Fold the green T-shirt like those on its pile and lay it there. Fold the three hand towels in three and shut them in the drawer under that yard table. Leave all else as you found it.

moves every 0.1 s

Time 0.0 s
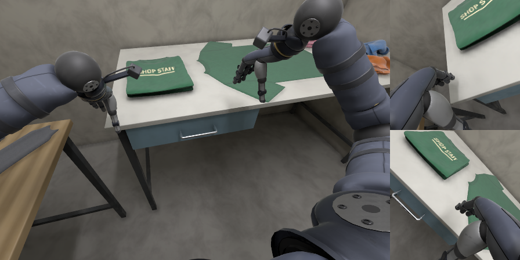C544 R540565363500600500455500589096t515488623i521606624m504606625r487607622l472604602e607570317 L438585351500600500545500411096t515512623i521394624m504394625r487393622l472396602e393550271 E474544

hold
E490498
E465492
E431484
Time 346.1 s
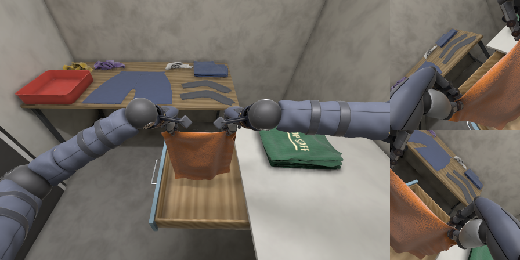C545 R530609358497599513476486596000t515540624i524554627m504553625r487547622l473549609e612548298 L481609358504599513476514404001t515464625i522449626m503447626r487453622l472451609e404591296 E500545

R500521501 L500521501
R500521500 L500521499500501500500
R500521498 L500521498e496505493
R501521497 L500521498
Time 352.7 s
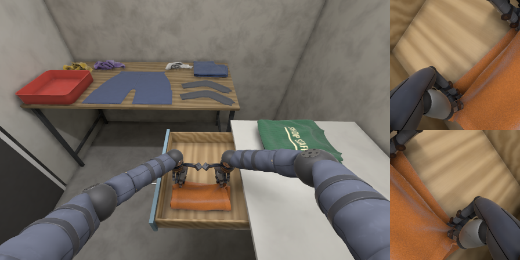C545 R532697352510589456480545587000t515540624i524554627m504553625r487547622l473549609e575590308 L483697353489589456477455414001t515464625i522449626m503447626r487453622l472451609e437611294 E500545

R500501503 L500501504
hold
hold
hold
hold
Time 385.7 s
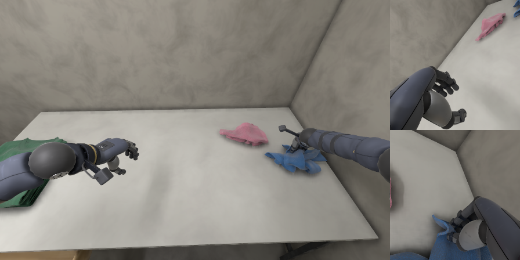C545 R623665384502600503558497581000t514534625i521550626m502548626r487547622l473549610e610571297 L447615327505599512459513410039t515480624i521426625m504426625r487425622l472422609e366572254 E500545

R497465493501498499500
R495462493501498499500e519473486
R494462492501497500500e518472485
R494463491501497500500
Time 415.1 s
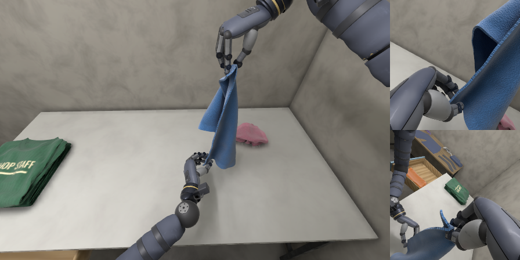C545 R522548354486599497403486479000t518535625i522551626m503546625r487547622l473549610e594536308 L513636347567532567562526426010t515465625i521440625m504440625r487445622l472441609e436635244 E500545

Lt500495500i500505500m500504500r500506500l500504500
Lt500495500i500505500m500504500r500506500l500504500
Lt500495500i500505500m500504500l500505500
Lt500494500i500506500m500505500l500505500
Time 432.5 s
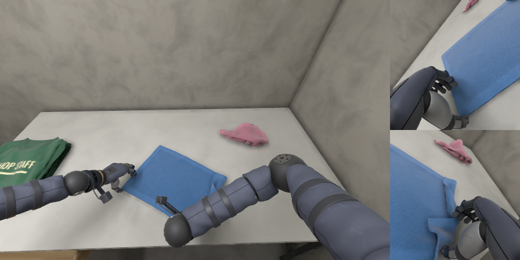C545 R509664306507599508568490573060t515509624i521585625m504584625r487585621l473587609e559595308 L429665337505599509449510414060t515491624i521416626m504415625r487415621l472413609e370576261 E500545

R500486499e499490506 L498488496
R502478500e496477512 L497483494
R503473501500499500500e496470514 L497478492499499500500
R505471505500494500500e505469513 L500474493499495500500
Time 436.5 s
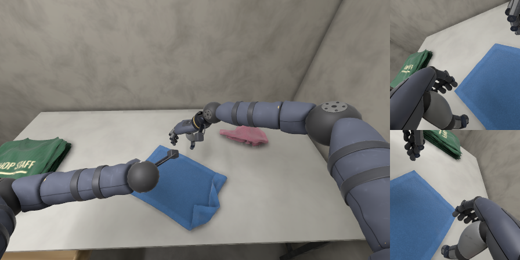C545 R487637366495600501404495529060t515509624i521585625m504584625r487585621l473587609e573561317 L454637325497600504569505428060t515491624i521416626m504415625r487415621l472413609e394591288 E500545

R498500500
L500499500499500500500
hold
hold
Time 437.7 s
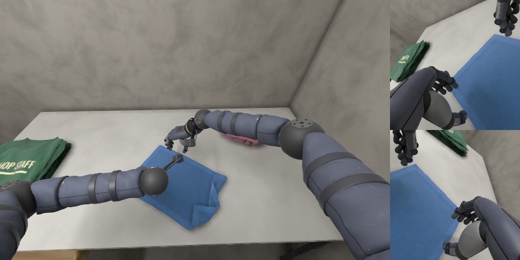C545 R480650369497600501403497525051t515515624i521580625m504581625r487582621l473584609e561573316 L457650326498600502575503434051t515485624i521419626m504419625r487418621l472416609e399597288 E500545

R498526501 L501526500500498500500e505507498
R499526500 L500525500e504507497
R500524500 L500524500
R500520500 L500521500
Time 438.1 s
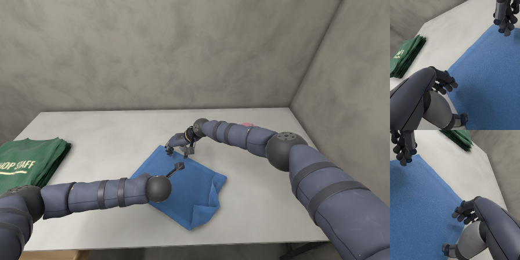C545 R480661369497600501403497525054t515512624i521581625m504581625r487582621l473584609e555582313 L457661326498600502576503435053t515487624i521419625m504419625r487418621l472416609e401600287 E500545

R500516500 L500516500
R500512500 L500511500
R500506500 L500506500
hold
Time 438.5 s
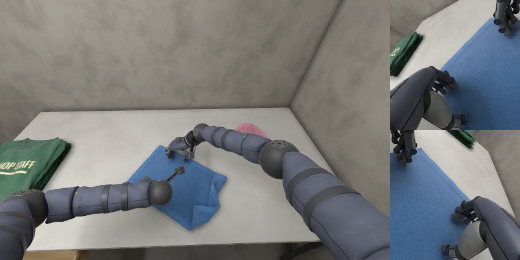C545 R480666369497600501403497525054t515512624i521581625m504581625r487582621l473584609e553586312 L457667326498600502576503435053t515487624i521419625m504419625r487418621l472416609e402602286 E500545

R500499500500499500500
hold
hold
R500501499 L500500500
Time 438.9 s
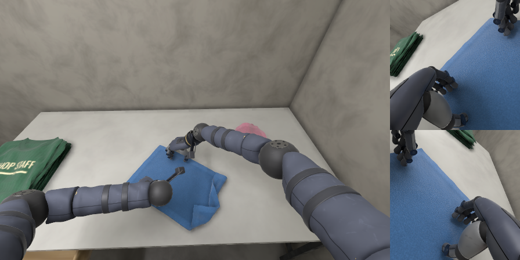C545 R480666369497600501403497524054t515512624i521581625m504581625r487582621l473584609e552586312 L457667326498600502576503435053t515487624i521419625m504419625r487418621l472416609e402602286 E500545

R500505499500501500500 L500503500
R500509500 L500506500499500500500
R499511500 L500505500
R499510500 L500504500
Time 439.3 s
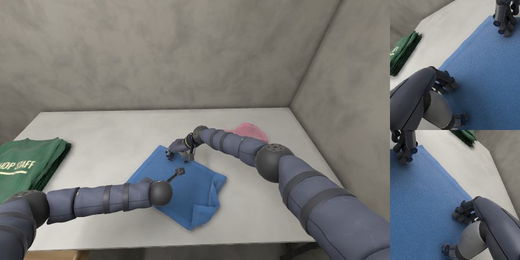C545 R479669369497600501403497525055t515511624i521581625m504581625r487582621l473584609e550588311 L457669326498600501576502435053t515487624i521419625m504419625r487418621l472416609e402603286 E500545

R500508500
R501507499
R501506499t500502500 L500502501
R501506499500500500500t500502501 L500503501
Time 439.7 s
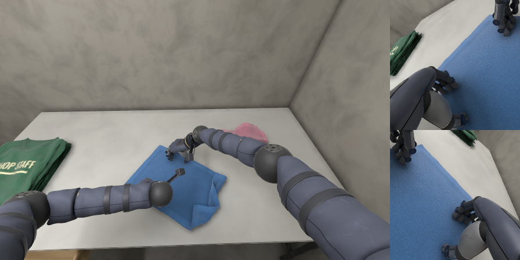C545 R479670370498600501403498525055t515511624i521581625m504581625r487582621l473584609e549588311 L457669326498600501576502435053t515487624i521419625m504419625r487418621l472416609e402603286 E500545

R501505499t500503501m500501501
L500502501
L500503501
R501505500
Rt500503500
hold
Lt501501500
hold
Rt500505500i500496500m500496500r500496500l500496500 Lt501496500i500504500m500504500r500504500l500506500
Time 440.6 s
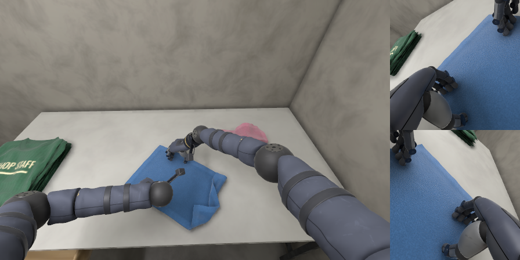C545 R479669370498600501403498526055t515512625i521581625m504581626r487582621l473584609e550588311 L457669326498600501576502435053t515487624i521419625m504419625r487418621l472416609e402603286 E500545

Ri500495500m500495500r500495500l500495500 Lt501495500i500505500m500505500r500505500l500507500
Ri500495500m500494500r500495500l500495500 L499503501i500505500r500505500l500507500
R501504500i500495500m500494500r500495500l500495500 Lt500496500i500505500m500505500r500505500l500506500
Rt500505500i500495500m500494500r500495500l500495500 Lt500496500i500505500m500504500r500505500l500506500
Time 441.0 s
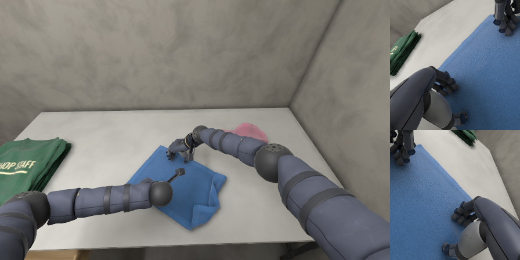C545 R479669370498600501403498526048t515513625i521576625m504576626r487576622l473578609e550588311 L457669326498600501576502435046t515485624i521424625m504424625r487424621l472424609e402603286 E500545

R500505500i500495500m500494500r500495500l500495500 Lt500496500i500505500m500504500r500505500l500506500
Rt500505500i500495500m500494500r500495500l500495500 L499504500t500496500i500505500m500504500r500505500l500506500
Rt500506500i500495500m500494500r500495500l500495500 Lt500495500i500505500m500504500r500505500l500505500
Ri500495500m500494500r500495500l500495500 L499503500i500505500m500504500r500505500l500505500
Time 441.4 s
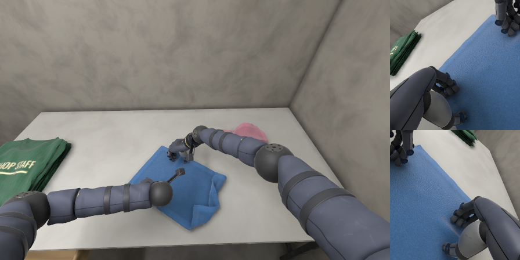C545 R479669370498600501403498526040t514515625i521570625m504568626r487570622l472571609e550588311 L457669326498600502576502435038t514482624i521429625m504429625r487430621l472432609e402603286 E500545

Rt501507500i500495500m500494500r500495500l500495500 Lt501495500i500505500m500504500r500505500l500505500
Ri500495500m500494500r500495500l500495500 Lt501495500i500505500m500504500r500505500l501505500
Rt501507500i500495500m500494500r500495500l500495500 L499504501t501495500i500505500m500504500r500505500l501505500
R501505500t501508500i500495500m500494500r500495500l500495500 Lt500494500i500506500m500504500r500505500l500504500
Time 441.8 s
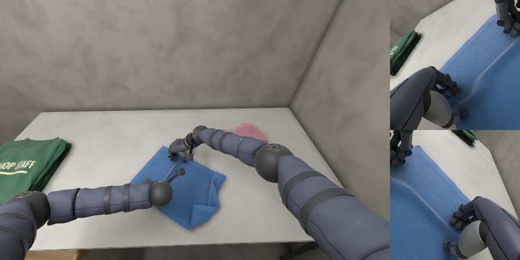C545 R479669370498600501403498525030t515518625i521564625m504562626r487563622l472565609e550588311 L457669326498600502576502435029t515478624i521434626m504434625r487436622l473438609e402603286 E500545

Rt500508500i500495500m500494500r500495500l500495500 Li500506500m500504501r500505500l500504500
Rt500508499i500495500m500494499r500495500l500495500 L499503500t501494500i500506500m500504501r500505500l500504500
Rt501509499i500495500m500494499r500495500l500495500 Lt501494500i500507499m500505500r500505500l500504500
Rt501508500i500495500m500494500r500495500l500495500 Lt501494500i500507500m500506500r500505500l500504500
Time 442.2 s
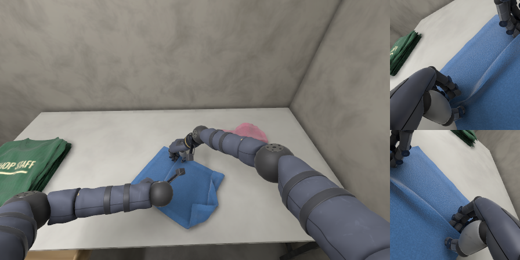C545 R479669369498600501403498525017t514525624i521558625m504556625r487557622l472558609e550588311 L457669326498600502576502435019t515473625i521440626m504439626r487442622l472443609e402603286 E500545

Ri500495500m500495500r500495500l500495500 L499504500t500494500i500507500m500505500r500505500l500504500
Rt500506500i500495500m500494500r500495500l500495500 Lt500493500i500507500m500505500r500505500l500504500
Rt500508499i500494499m500494499r500495500l501495500 Lt500493500i500509499m500505500r500506500l500505500
Rt501509499i500494499m500494499r500495500l501495500 L499504500t500497500i500509498m500506500r500506500l500505500
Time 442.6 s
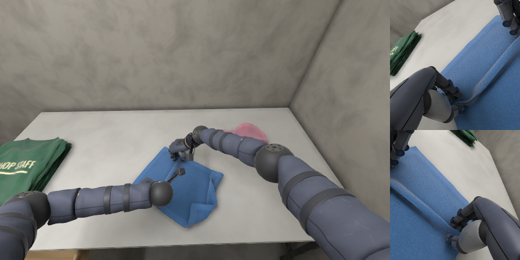C545 R479669370498600501403497525007t514529625i521552626m504551626r487551622l472552609e550588311 L457669326498600502576503435009t515469625i522446627m504444626r487448622l472448609e402603286 E500545

Rt501504499i500495499m500499499r500496500 Lt500498499m500506500r500505499
R502505501t501511498i499497499m500496498 Lm500506499
Rt502523493i499491496m500492496 L499504500m500507499
Rt504534487i498485493m501489495 Lt501484496i498507498m500503498
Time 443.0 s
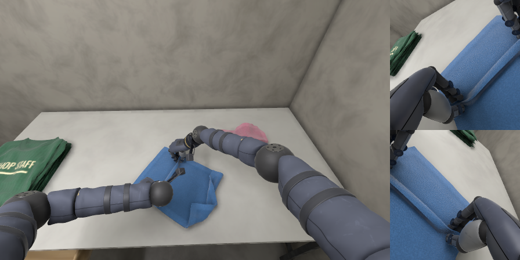C545 R479669369498600501403497525004t515531625i521550625m504550626r487547622l473549609e550588311 L457669327498600502576503435006t515471625i522450626m504449626r487452622l472452609e403603286 E500545

Rt504535485i498484492m501488494 Lt503472491i498512495m500506496
Lt504463485i497517492m500508495
Rt504534485i498484492 L499503499i497517492m501510495
Rt504535485i498483492 Lt504464485
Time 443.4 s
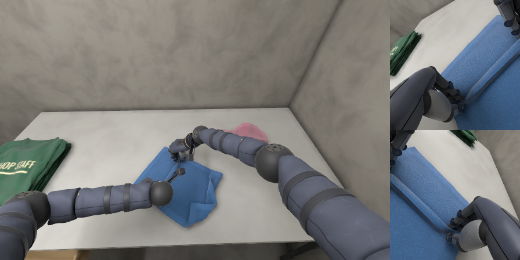C545 R479669369498600501403497525002t515533625i521549625m501550626r487547622l473549609e550588311 L457669326498600502576502435002t515467625i523450625m503448626r487452621l472452609e403603286 E500545

R502505501 L499504500i496518491
Li496519491m500511495
Ri499482492
hold
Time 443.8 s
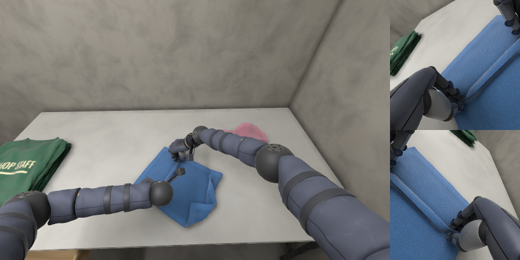C545 R479669369497600501403497525002t514533625i520549625m501550626r487547622l473549609e550588311 L457669326498600502576502435002t515466625i522449626m504448626r487452621l472452609e403603286 E500545

hold
R502506501
Rt505536484
R502505501
hold
hold
hold
L498503500
hold
L498504500
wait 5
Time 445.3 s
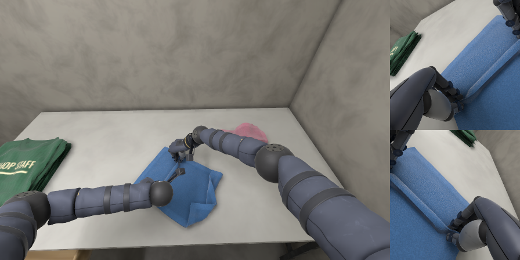C545 R479669369497600501403497525002t514533625i520549625m501550626r487547622l473549609e550588311 L457669326498600502576502435002t515466625i522449626m503448626r487453621l472452609e402603286 E500545

R503500501 L498499500
R503494501500501500500 L497493500500501501500
R504486502500502500500 L496485501500502501500
R504477501500503500500 L497477501500503500500
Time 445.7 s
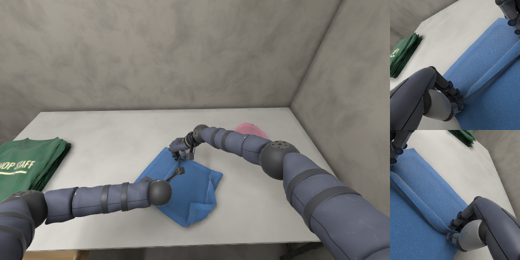C545 R480666369497600501404497527002t514533625i520549625m501550626r487547622l473549609e554586312 L457665326498600502575503434002t515466625i522449626m503448626r487453621l472452609e401602285 E500545

R506472500500504500500 L498473501500504500500
R507470500500504501500 L498471501501504501500t504465484e492486505
R508470500500506501500 L499471503501505501500e493485507
R509470500500507501500e520467507 L500472504500507501500i497521490e492485505
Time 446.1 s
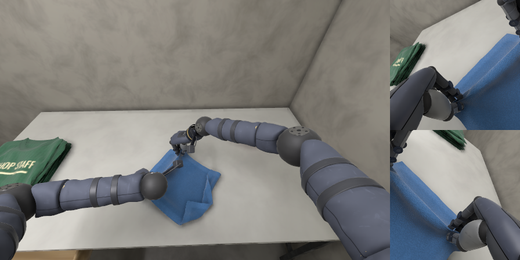C545 R482654369497600501406496533002t514533625i520549625m501550626r487547622l473549609e563576315 L456653327497600503570504429002t515466625i522449626m503448626r487453621l472452609e398596288 E500545

R511470499500508501500 L500471505500508501500e493486504
R512470499501508501500 L500471505501508501500e493485505
R513471498501508500500 L500472505501508501500e493485505
R514471498500508500500 L501473506500508501500e494485504
